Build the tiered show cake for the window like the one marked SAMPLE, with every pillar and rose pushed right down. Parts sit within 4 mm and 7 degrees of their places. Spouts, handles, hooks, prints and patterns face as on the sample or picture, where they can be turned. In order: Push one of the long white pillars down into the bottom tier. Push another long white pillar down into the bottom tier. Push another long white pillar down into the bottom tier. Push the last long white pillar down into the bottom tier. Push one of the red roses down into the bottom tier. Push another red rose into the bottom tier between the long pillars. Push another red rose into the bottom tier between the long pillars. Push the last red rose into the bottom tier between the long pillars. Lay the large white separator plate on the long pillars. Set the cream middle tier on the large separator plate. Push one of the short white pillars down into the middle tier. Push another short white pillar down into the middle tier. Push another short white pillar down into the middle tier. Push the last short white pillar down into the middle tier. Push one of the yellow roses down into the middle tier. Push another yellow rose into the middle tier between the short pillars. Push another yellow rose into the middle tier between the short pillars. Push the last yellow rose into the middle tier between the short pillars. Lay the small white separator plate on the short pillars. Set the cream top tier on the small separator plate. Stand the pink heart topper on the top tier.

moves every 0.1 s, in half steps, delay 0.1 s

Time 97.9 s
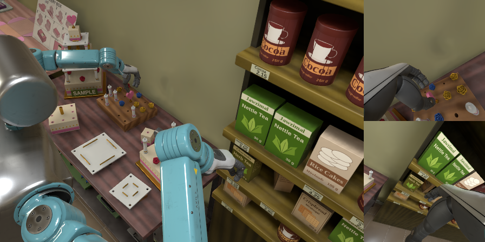C543 R525650363500600500590500544096t515488623i521606624m504606625e503633286 L450712539500600500449500414035t515478624i524429625m507428625e366660501

L465516603500466500500
L468524595501468498500
L471544580503472500500
L482556556502480501500
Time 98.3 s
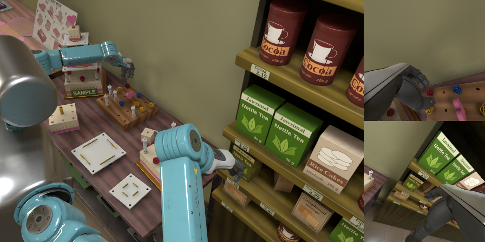C543 R525650363500600500590500544096t515488623i521606624m504606625e503633286 L442718563500600499475499403035t515478624i524429625m507428625e374662501

L492550529
L499534509
L500516500503500500500
hold
